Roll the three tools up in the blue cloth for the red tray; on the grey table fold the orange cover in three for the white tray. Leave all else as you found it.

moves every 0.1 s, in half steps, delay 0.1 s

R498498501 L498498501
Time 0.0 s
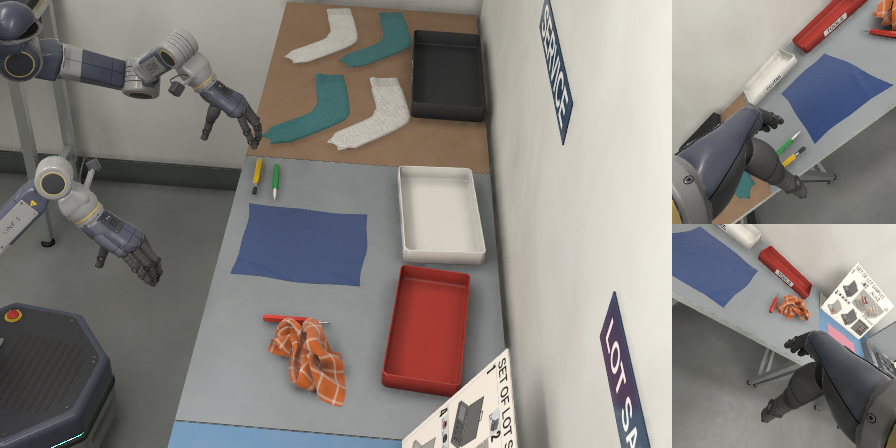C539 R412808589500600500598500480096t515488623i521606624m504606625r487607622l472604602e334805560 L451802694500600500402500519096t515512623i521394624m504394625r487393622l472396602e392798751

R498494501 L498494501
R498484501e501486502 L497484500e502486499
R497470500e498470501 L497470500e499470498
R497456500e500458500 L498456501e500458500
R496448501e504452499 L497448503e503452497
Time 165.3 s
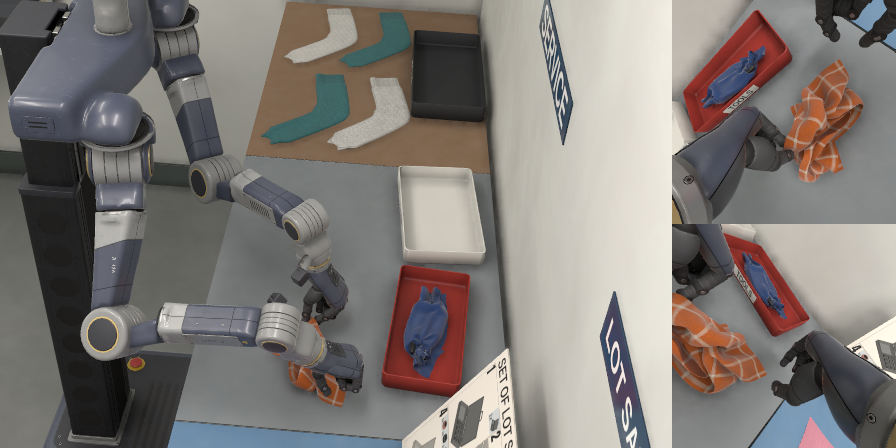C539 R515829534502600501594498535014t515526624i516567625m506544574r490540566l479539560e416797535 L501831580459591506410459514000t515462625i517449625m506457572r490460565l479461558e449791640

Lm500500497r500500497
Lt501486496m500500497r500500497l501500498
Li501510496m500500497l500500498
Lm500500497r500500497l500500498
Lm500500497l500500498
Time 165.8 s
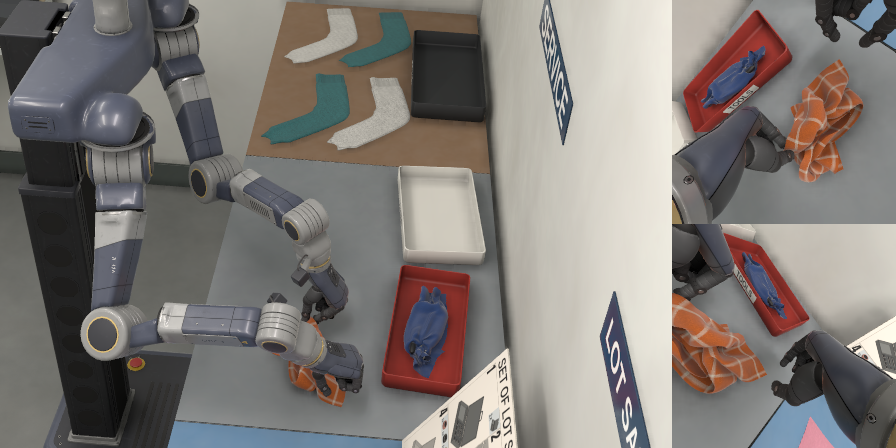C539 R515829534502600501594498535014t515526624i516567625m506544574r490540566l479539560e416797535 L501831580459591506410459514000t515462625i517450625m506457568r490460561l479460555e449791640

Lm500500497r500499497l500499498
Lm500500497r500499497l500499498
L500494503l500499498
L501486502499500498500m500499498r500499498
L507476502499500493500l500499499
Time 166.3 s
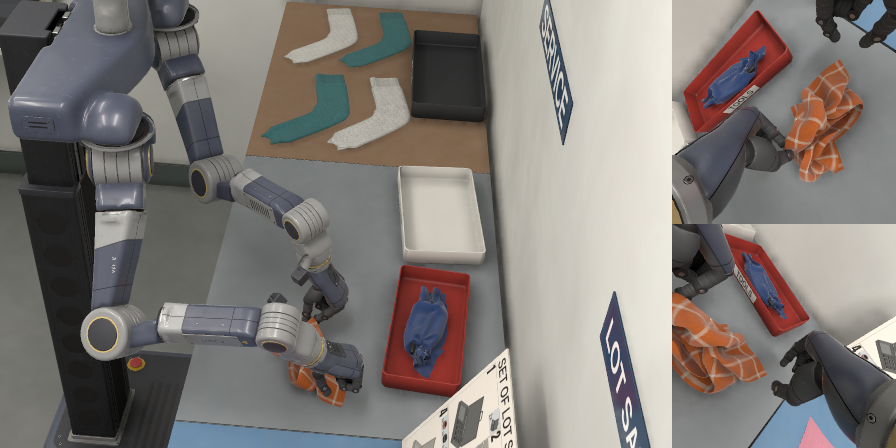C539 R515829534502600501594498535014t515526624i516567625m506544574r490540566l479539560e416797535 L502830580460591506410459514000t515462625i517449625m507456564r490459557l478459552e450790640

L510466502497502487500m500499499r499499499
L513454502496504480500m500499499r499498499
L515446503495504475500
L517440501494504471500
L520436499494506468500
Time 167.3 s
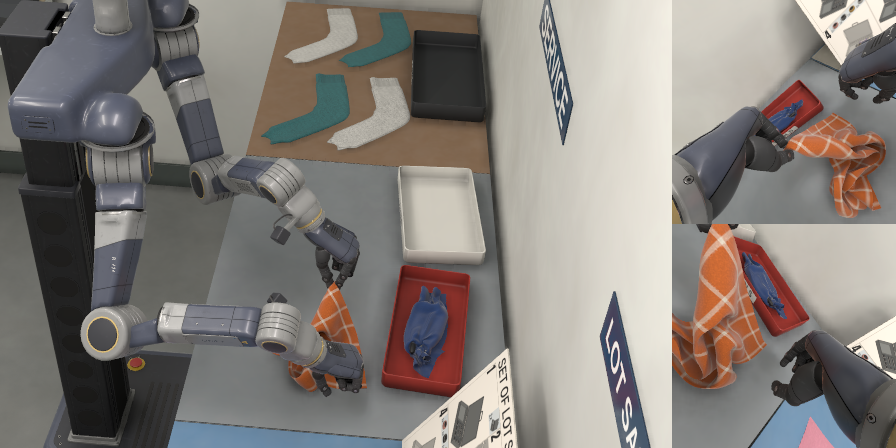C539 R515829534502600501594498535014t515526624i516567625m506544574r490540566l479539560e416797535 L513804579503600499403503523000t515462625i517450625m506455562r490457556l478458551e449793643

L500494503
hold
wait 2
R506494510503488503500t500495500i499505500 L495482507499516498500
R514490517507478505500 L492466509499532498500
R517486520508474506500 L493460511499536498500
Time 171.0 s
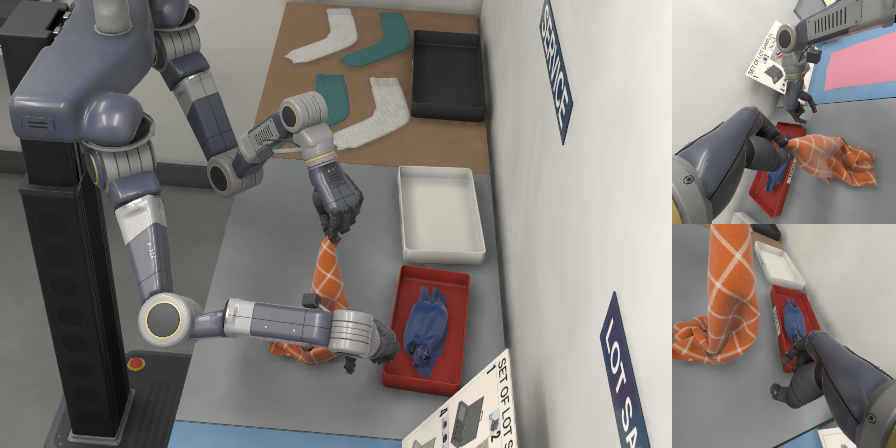C539 R524822545484598513563500578022t515522624i515572625m506544574r490540566l479539560e443780526 L510781584504600494444507582000t514462625i517450625m506455562r490457556l478458551e459789645

hold
hold
hold
hold
R500484518501502502500 L499472517502514496500e510486494
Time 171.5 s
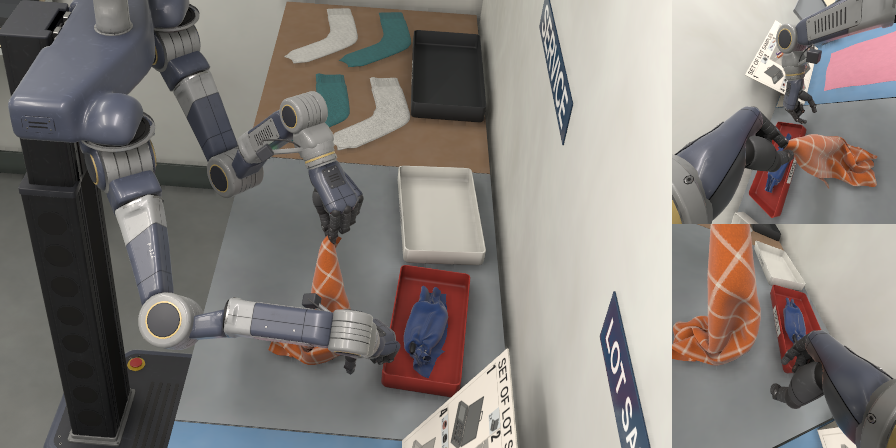C539 R524822545484598513563500578022t515522624i515572625m506544574r490540566l479539560e443780526 L510781584504600494444507582000t514462625i517450625m506455562r490457556l478458551e459789645

R504468536503506503500 L499442533502528490500e526472491
R506460545504508505500 L500430540502534490500
R506460545504508505500 L500432540502534490500
R506460542504506505500 L500432537502534490500
R506462542505506503500 L498434538502534490500
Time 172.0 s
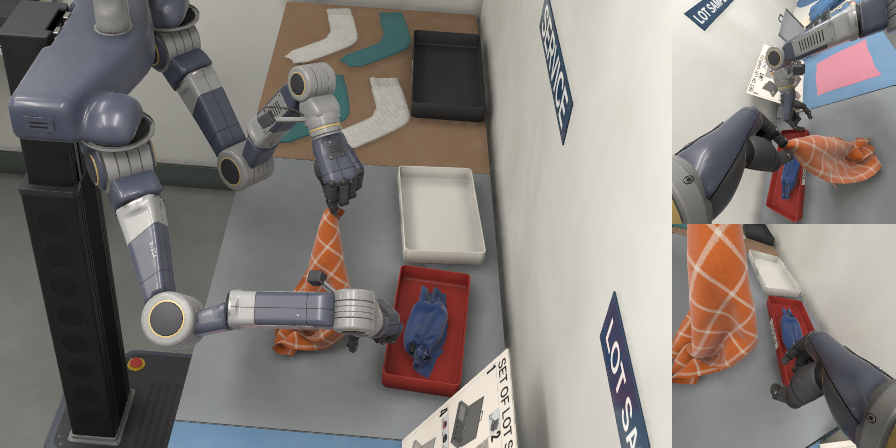C539 R526813555482597517567500574022t515522624i515572625m506544574r490540566l479539560e445780527 L510765592511599494468509594000t514462625i517450625m506455562r490457556l478458551e468780644

R508462546505508503500e514490501 L498440541504534492500
R507464552504508505500t500498500i500502500e517488501 L499446545502534490500e557460536
R508466556504508505500e519492504 L500454550502534490500e576468577
R510468562505508503500e523494509 L501466557504532492500e574470594
R512468566505506503500 L501474560504532492500e560470593
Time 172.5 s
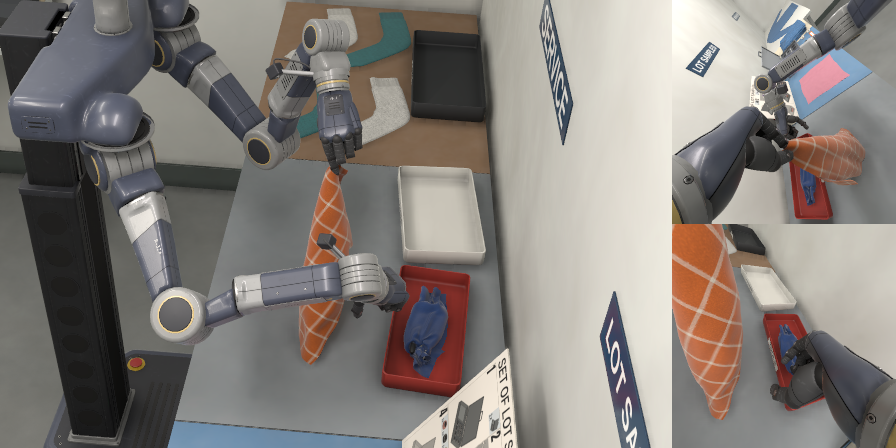C539 R529804568479595522572500569024t515520624i515574626m506544574r490540566l479539560e450778528 L511751604518598492501508600000t514462625i517450625m506455562r490457556l478458551e484770657

R509468566504506505500 L499474558504534492500e548468588
R509468563504508505500 L498472557504534492500e540466581
R509468563505508503500 L500472555501534492500e532464578
R509468566505506503500 L501474557501534492500e525464576
R510470565504508505500 L501474557504532492500e521458574
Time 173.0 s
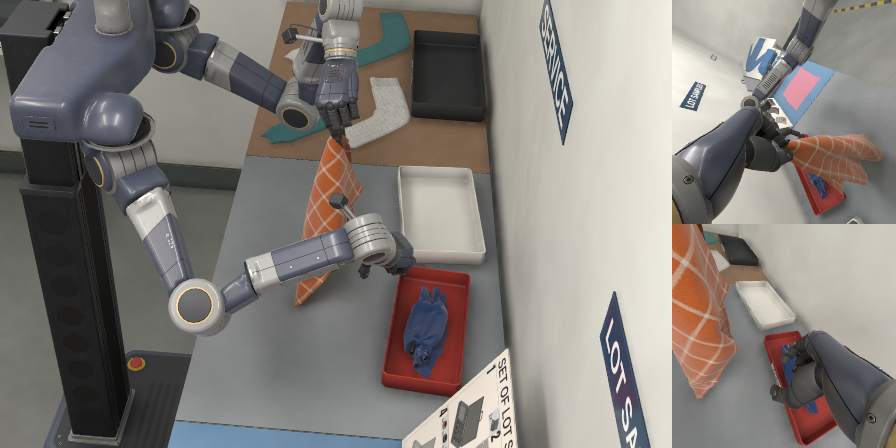C539 R532795586477593528577500564024t515520624i515574626m506544574r490540566l479539560e457775531 L512743619525596488533503594000t513462625i517450625m506455562r490457556l478458551e494761679

R510472562503508503500 L500474555504532492500e515458571
R508472556504506502500 L500476552502530493500e510458565
R505478543504504502500 L500480540500522494500e504470549
R503486529 L498486525500514497500e502480530
R500492513501502502500 L496494511502508499500e500490516
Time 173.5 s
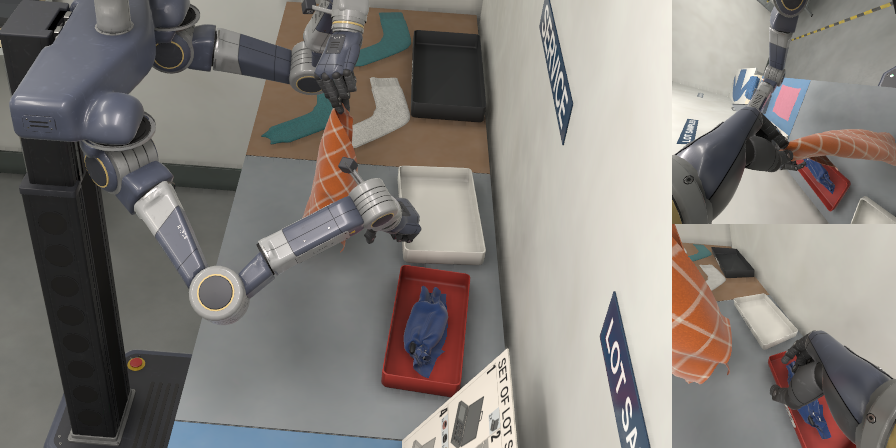C539 R535789601476592532580500560024t515520624i515574626m506544574r490540566l479539560e463772535 L512737632528594483556498583000t513462625i517450625m506455562r490457556l478458551e496751694

R498498504
hold
hold
hold
hold
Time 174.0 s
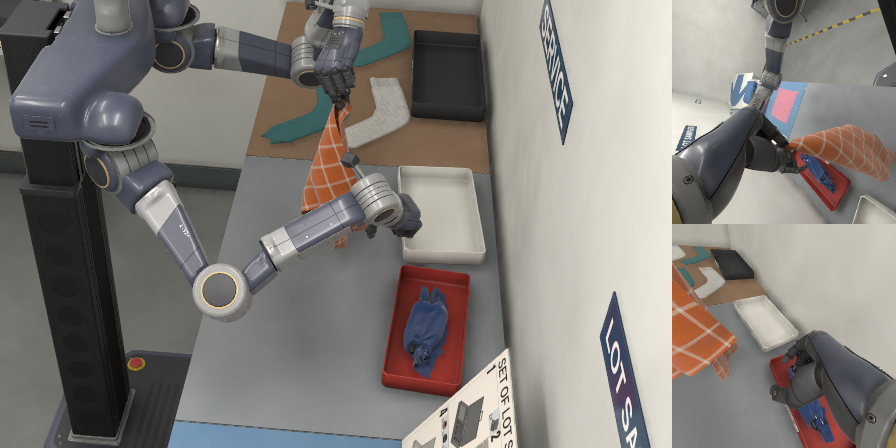C539 R535789602475591533580501559024t515520624i515574626m506544574r490540566l479539560e464772535 L512737632528595483558498582000t513462625i517450625m506455562r490457556l478458551e496751695

hold
hold
hold
hold
hold
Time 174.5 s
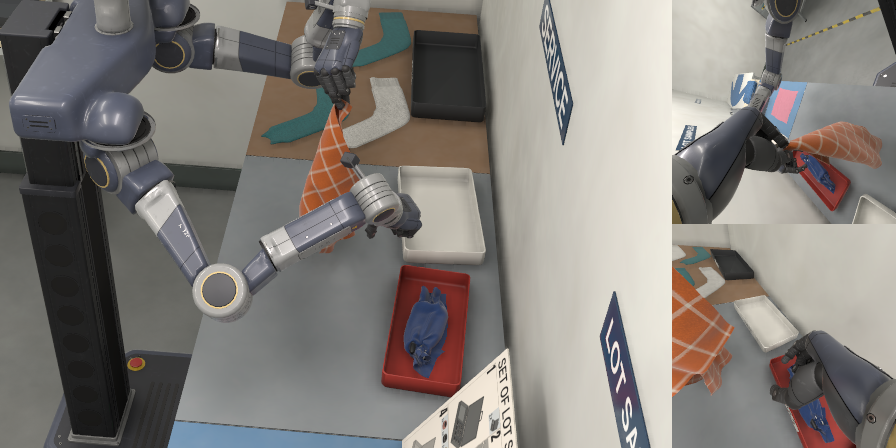C539 R535789602475591533580500560024t515520624i515574626m506544574r490540566l479539560e463772535 L512737632528595483558498582000t513462625i517450625m506455562r490457556l478458551e496751695

hold
hold
hold
hold
hold
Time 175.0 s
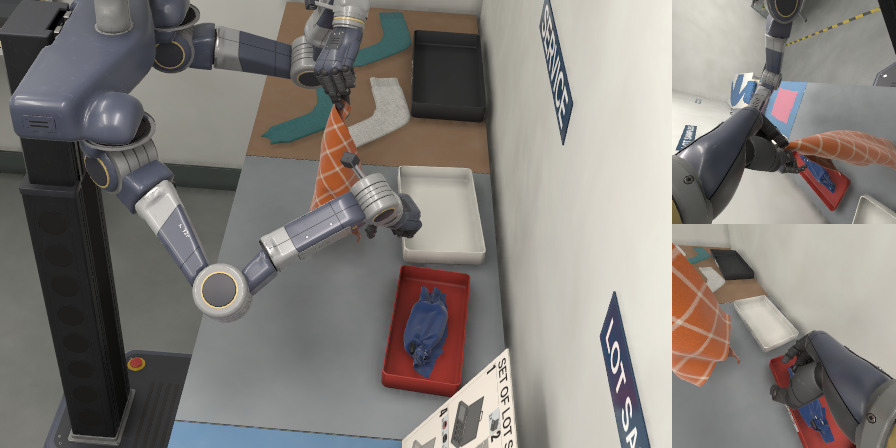C539 R535789602475591533580501560024t515520624i515574626m506544574r490540566l479539560e463772535 L512737632528595483558498582000t513462625i517450625m506455562r490457556l478458551e496751695

hold
hold
L498498501
hold
hold
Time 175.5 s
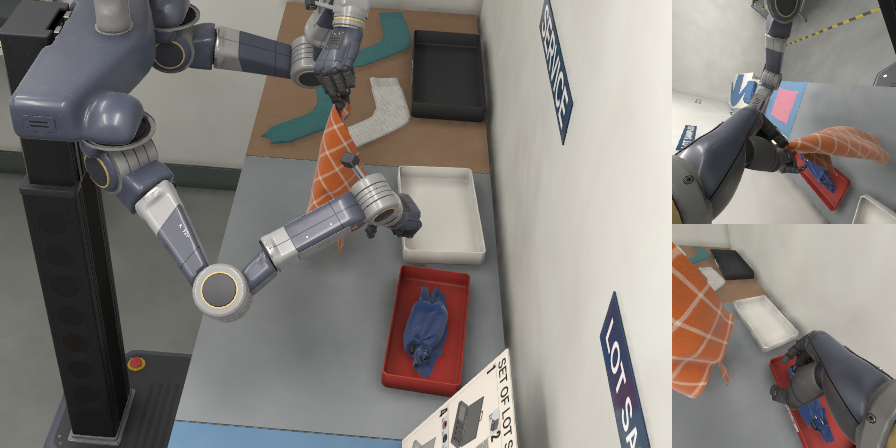C539 R535789602475591533580501560024t515520624i515574626m506544574r490540566l479539560e463772535 L512737632528595483558498582000t513462625i517450625m506455562r490457556l478458551e496751695

hold
hold
hold
hold
hold
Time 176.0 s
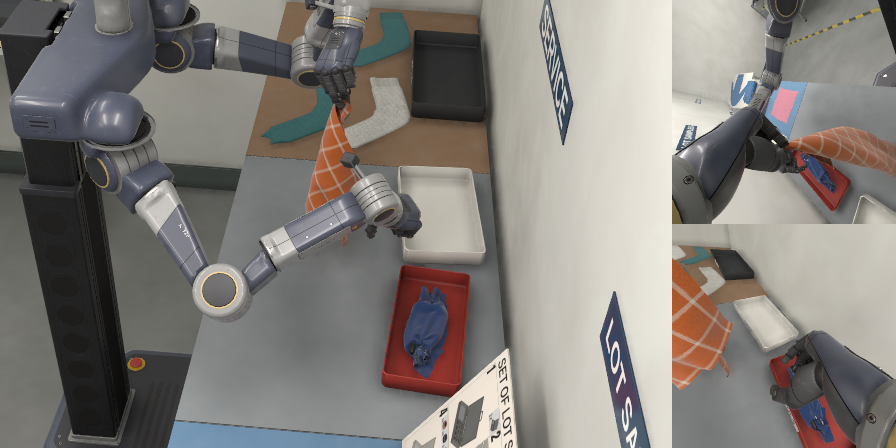C539 R535789602475591533580501560024t515520624i515574626m506544574r490540566l479539560e463772535 L512737632528595483558498582000t513462625i517450625m506455562r490457556l478458551e496751695

hold
hold
hold
hold
hold
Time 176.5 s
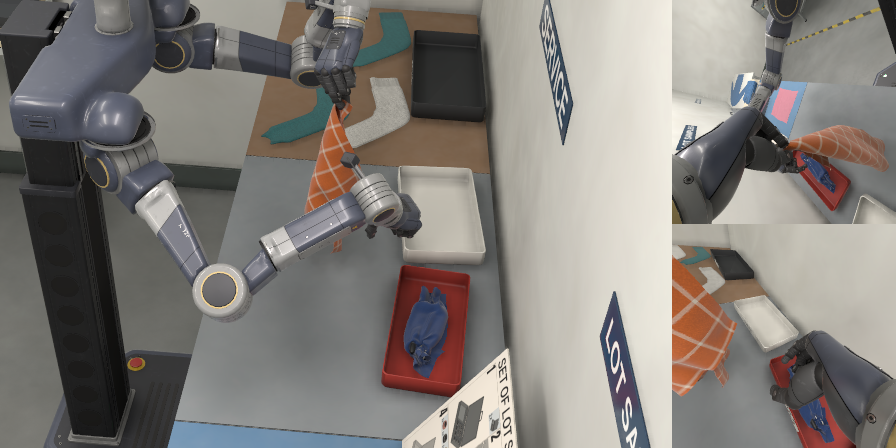C539 R535789602475591533580501560024t515520624i515574626m506544574r490540566l479539560e463772535 L512737632528595483558498582000t513462625i517450625m506455562r490457556l478458551e496751695

hold
hold
hold
hold
hold
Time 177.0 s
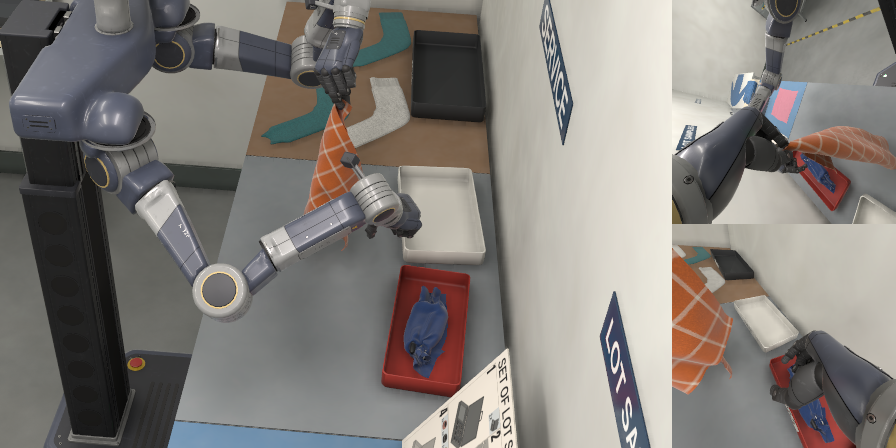C539 R535789602475591533580501560024t515520624i515574626m506544574r490540566l479539560e463772535 L512737632528595483558498582000t513462625i517450625m506455562r490457556l478458551e496751695

hold
hold
hold
hold
hold
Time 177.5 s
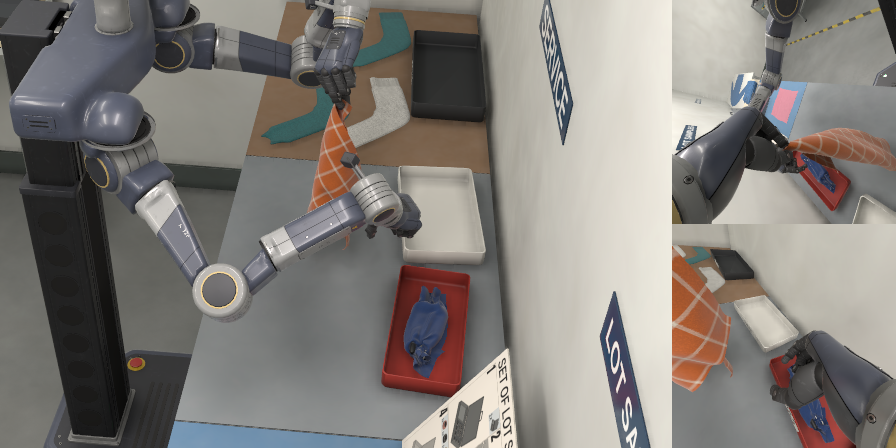C539 R535789602475591533580501560024t515520624i515574626m506544574r490540566l479539560e463772535 L512737632528595483558498582000t513462625i517450625m506455562r490457556l478458551e496751695

hold
hold
hold
hold
hold
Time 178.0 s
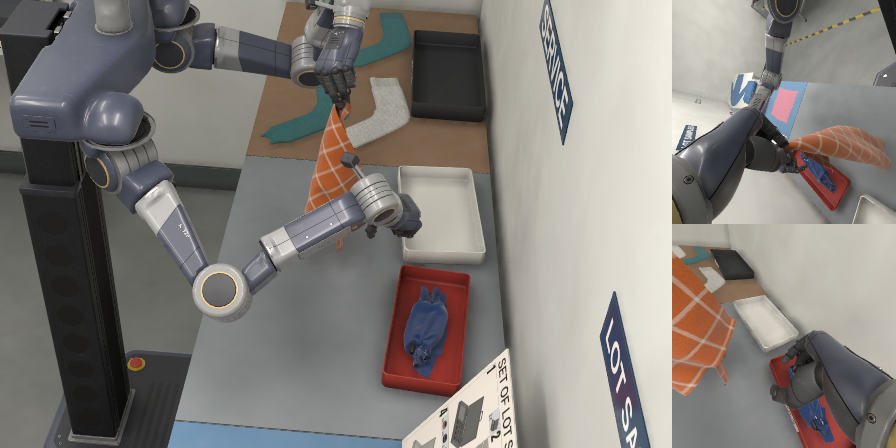C539 R535789602475591533580501560024t515520624i515574626m506544574r490540566l479539560e463772535 L512737632528595483558498582000t513462625i517450625m506455562r490457556l478458551e496751695

hold
hold
hold
hold
hold
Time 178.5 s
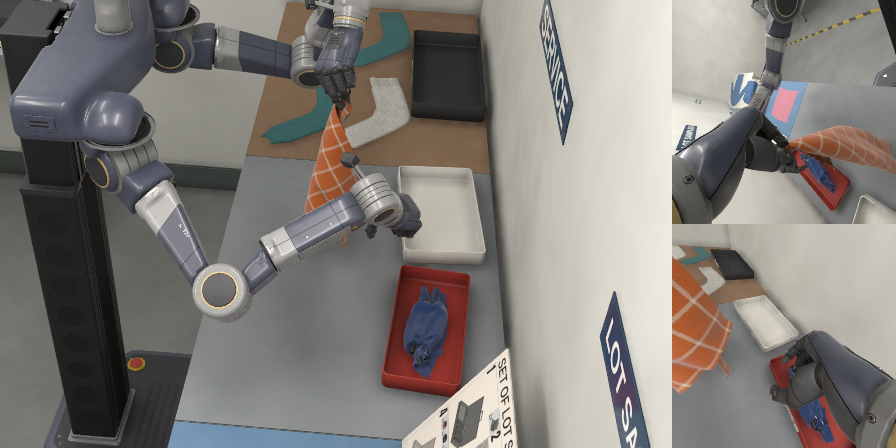C539 R535789602475591533580501560024t515520624i515574626m506544574r490540566l479539560e463772535 L512737632528595483558498582000t513462625i517450625m506455562r490457556l478458551e496751695

hold
hold
hold
hold
hold
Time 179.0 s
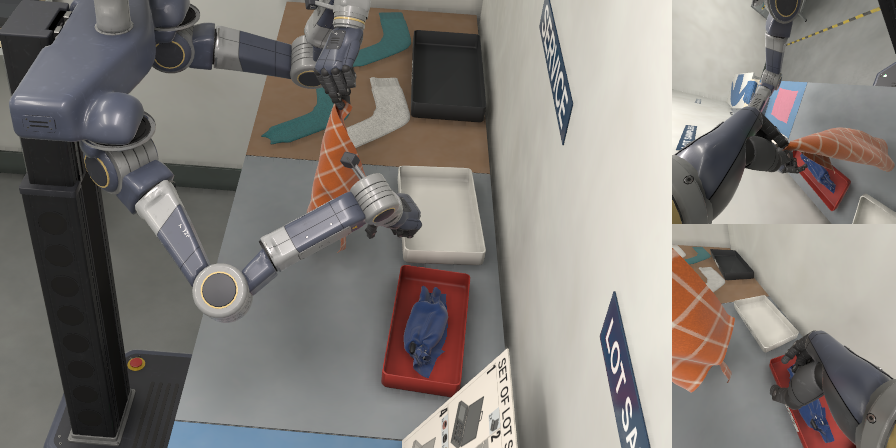C539 R535789602475591533580501560024t515520624i515574626m506544574r490540566l479539560e463772535 L512737632528595483558498582000t513462625i517450625m506455562r490457556l478458551e496751695

hold
hold
hold
hold
hold
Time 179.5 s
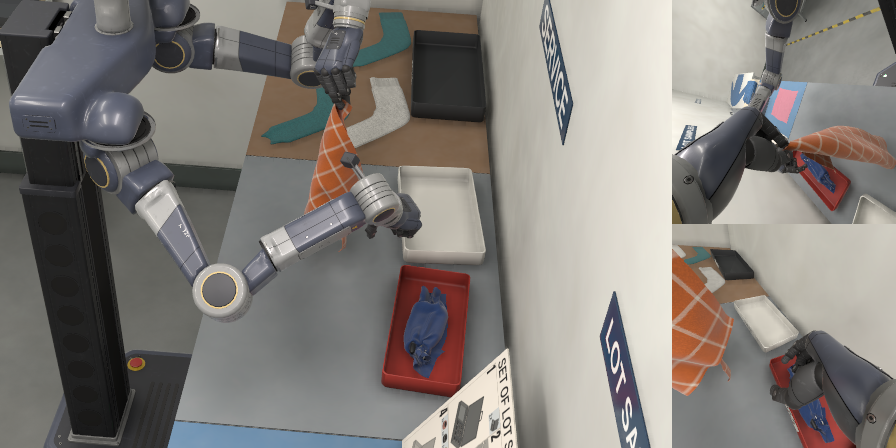C539 R535789602475591533580501560024t515520624i515574626m506544574r490540566l479539560e463772535 L512737632528595483558498582000t513462625i517450625m506455562r490457556l478458551e496751695

hold
hold
hold
hold
hold
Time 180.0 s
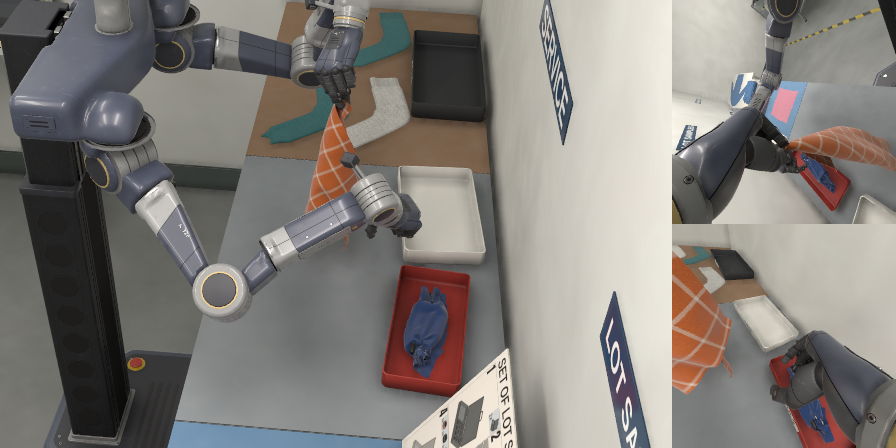C539 R535789602475591533580501560024t515520624i515574626m506544574r490540566l479539560e463772535 L512737632528595483558498582000t513462625i517450625m506455562r490457556l478458551e496751695

hold
hold
hold
hold
hold
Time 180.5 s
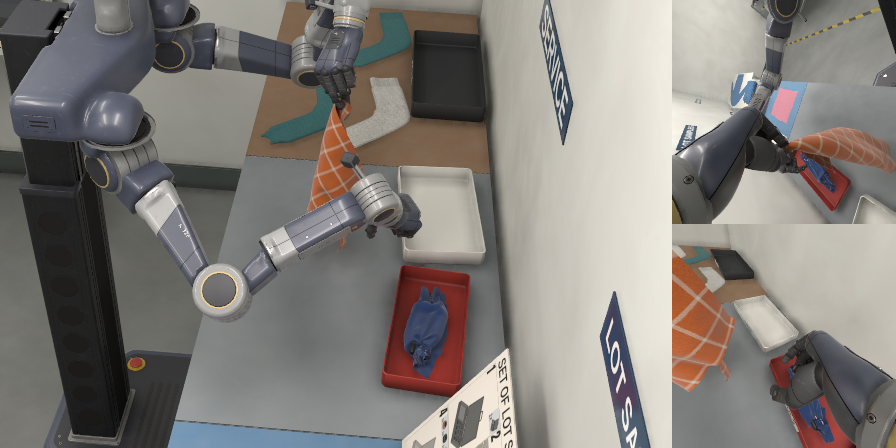C539 R535789602475591533580501560024t515520624i515574626m506544574r490540566l479539560e463772535 L512737632528595483558498582000t513462625i517450625m506455562r490457556l478458551e496751695

hold
hold
hold
hold
hold
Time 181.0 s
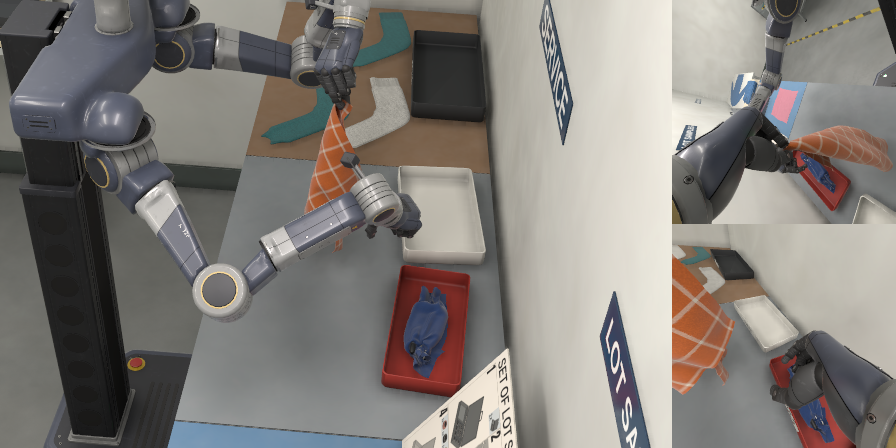C539 R535789602475591533580501560024t515520624i515574626m506544574r490540566l479539560e463772535 L512737632528595483558498582000t513462625i517450625m506455562r490457556l478458551e496751695

hold
hold
hold
hold
hold
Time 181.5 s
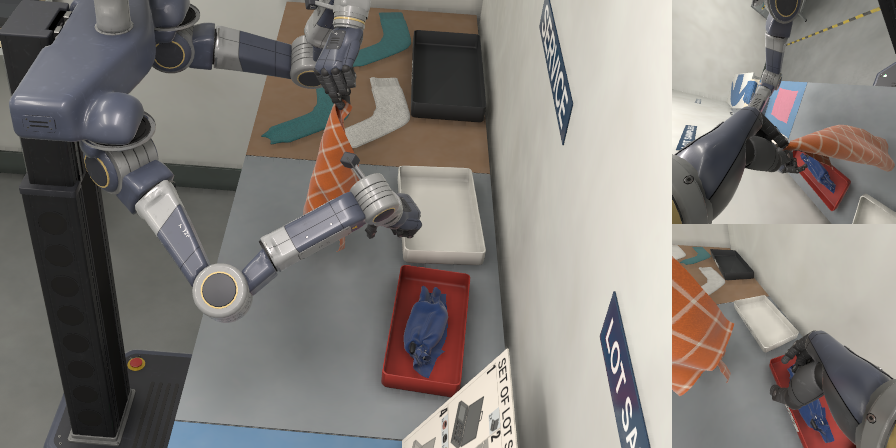C539 R535789602475591533580501560024t515520624i515574626m506544574r490540566l479539560e463772535 L512737632528595483558498582000t513462625i517450625m506455562r490457556l478458551e496751695

hold
hold
hold
hold
hold
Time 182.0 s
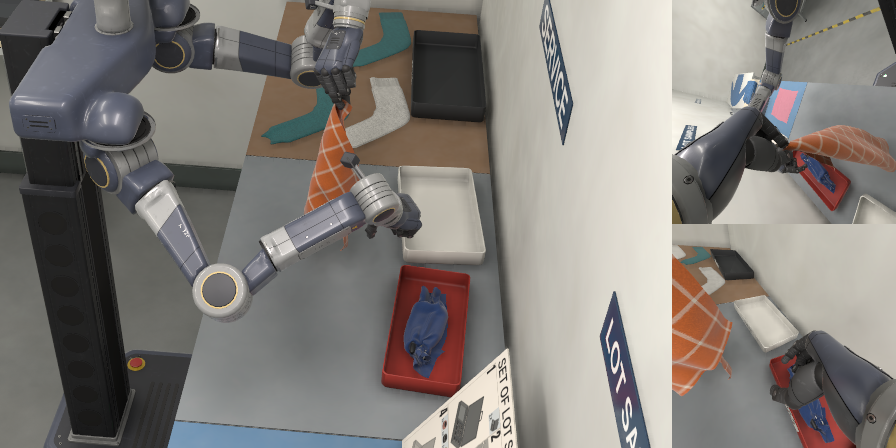C539 R535789602475591533580501560024t515520624i515574626m506544574r490540566l479539560e463772535 L512737632528595483558498582000t513462625i517450625m506455562r490457556l478458551e496751695

hold
hold
hold
hold
hold
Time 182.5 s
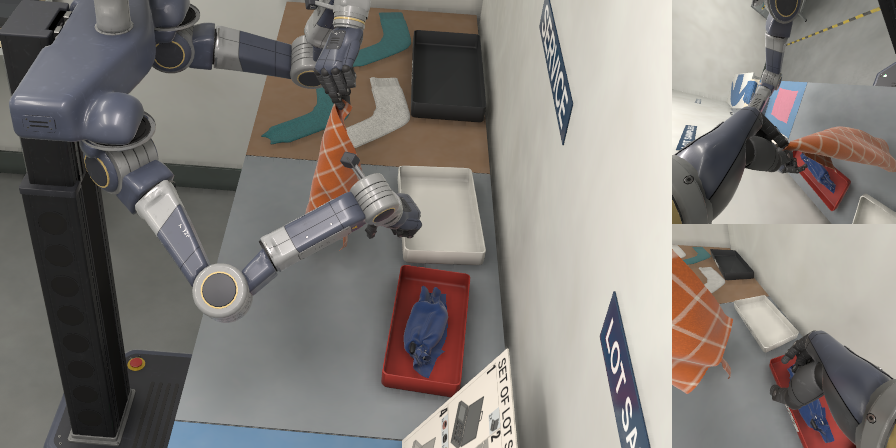C539 R535789602475591533580501560024t515520624i515574626m506544574r490540566l479539560e463772535 L512737632528595483558498582000t513462625i517450625m506455562r490457556l478458551e496751695

hold
hold
hold
hold
hold
